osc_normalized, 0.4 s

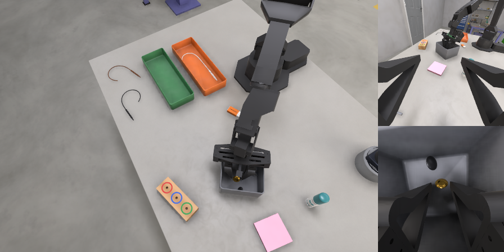R 379 -176 30, 15 24 -96, 79 -62 -3, 29. L 331 163 180, 26 -95 -19, -96 -27 5, 66. Camera 551 -69 689, -17 -44 -88, -88 48 -7

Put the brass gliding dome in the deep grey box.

[0.010, 0.022, 0.445, 0.040, -0.034, 0.018, 0.11, 0.000, 0.000, 0.000, 0.000, 0.000, 0.000, -1.00]
